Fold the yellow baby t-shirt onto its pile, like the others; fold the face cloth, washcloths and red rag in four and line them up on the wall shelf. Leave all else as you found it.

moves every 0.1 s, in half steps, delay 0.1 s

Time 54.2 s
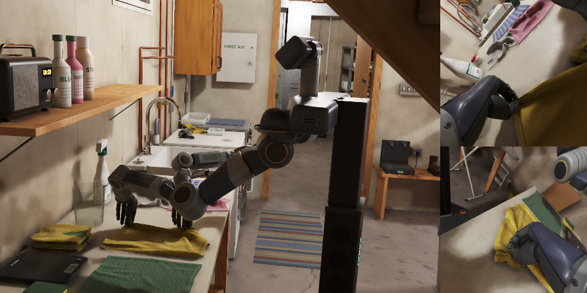C512 R474658671500600500514500401000t515554618i523554625m504553624r487551621l473553609e530610739 L421660672492600501492500400000t516455622i519440626m504447624r488448622l472446609e480612598

R502478498t500490506i498497501m500498501r500495500l500496500 L502484494r500501500
Rt500492505i498495500m500497501 Lt503474486i501521492
Rt501503499i498490497m500497499r500502500l500502500
Rt503514494i498485494m500495497 L502498500m501506497l500501500
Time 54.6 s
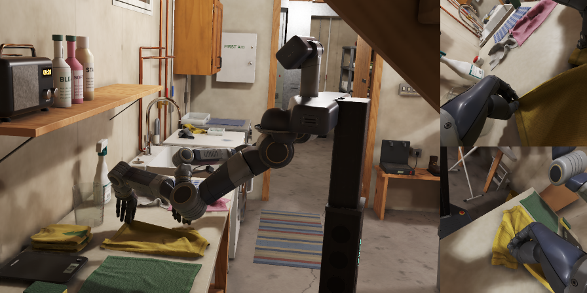C512 R474654671500600500512500401000t515549623i522555627m504551626r487547621l473549609e530609740 L421658671491600501492500400000t517454622i523440626m504447624r488449622l472446609e480612596

Rt502505498i499490496m500497498 Lt502475486i495521491
Rt501497501i500495499m500499500 Lr500501500
Rt501496501i499496499
R502498500m500499500
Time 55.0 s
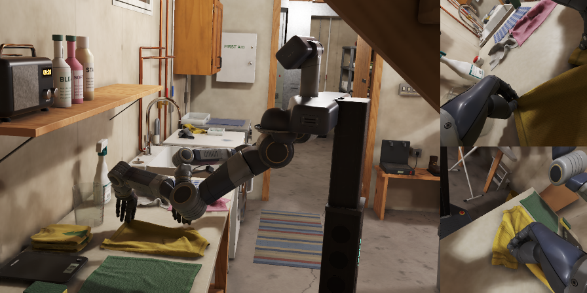C512 R474654671500600500513500401000t514550622i522555627m504551625r487551621l472553609e530609740 L421657671491600501492500400000t514451621i521441626m504446624r488449622l472447609e480612596

Rt500497501i499496499m500500499
Rt500498500m500501500 Li500522491
hold
Ri500498499 Lm501508496
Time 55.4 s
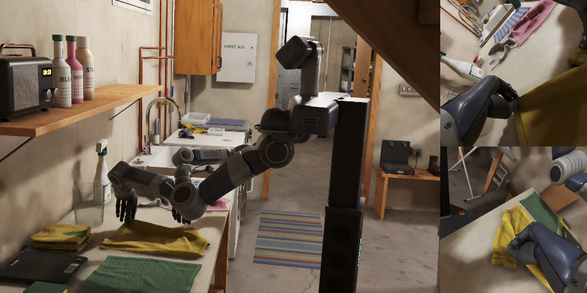C512 R474654671500600500513500401000t514546623i522553627m504551625r487551622l472553609e530609740 L421658671492600501492500400000t514451621i523441626m504445625r488450622l472447609e480612596

Rt500499500 Li492514494
Ll500501500
Lt504480488m500510496
Ri501503501 Li495516493
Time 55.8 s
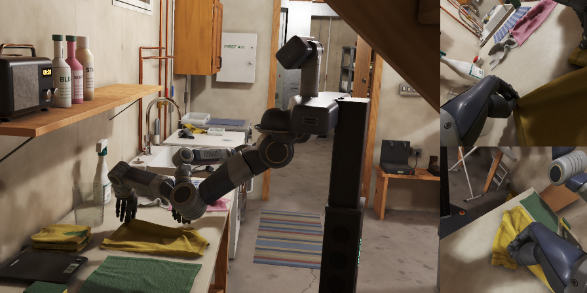C512 R474654671500600500513500401000t513544623i522551626m504552626r487551622l472553609e530609740 L421658671491600501492500400000t514448619i524446625m504444625r488450622l472448609e480612596

R504500500500498500500t500493501i501509503m500506501r500507501l499507501 Li496517492
R506502500498496500500t500478501i502520502m499517501r500518501l498517501
R506502498498494500500t500470501i500524500m500526500r500522501l499525500
R504502500498494500500t500475500i500522499r501521499l500518500
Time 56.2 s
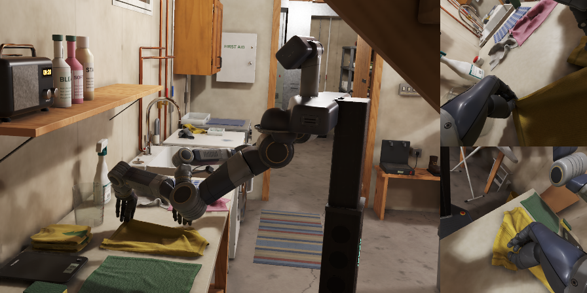C512 R475655671500600500515500401016t513532624i523563629m503562627r487563623l471564611e530609740 L421658671491600501492500400000t511448619i518444626m501444625r488450622l472448609e480612596

R504500500498496500500i499513497m501513499l501510499
R506502498496496500500t501495500i499506498r500507499l502506499
R506502498496494500500
R506502500498494500500
